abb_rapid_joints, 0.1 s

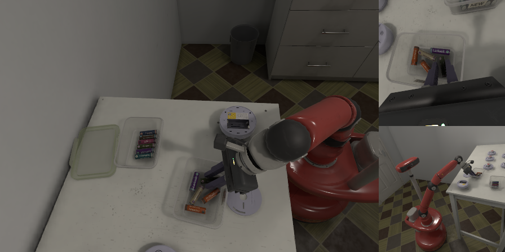R joints -43 27 2 38 -22 82 -149, 561 371 960, 63 11 -77, 17 -99 0, 19. Torso joints 192. Camera 550 576 1519, 12 -54 -83, -99 -11 -7
MoveAbsJ [-42.7,26.5,2.0,38.0,-22.0,81.5,-149.0], vmax, fine, tool0;
g_MoveTo 18.7;
Set_torso [192.3];

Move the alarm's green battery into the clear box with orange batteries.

MoveAbsJ [-43.3,26.1,1.8,39.1,-22.6,80.9,-148.5], vmax, fine, tool0;
g_MoveTo 18.9;
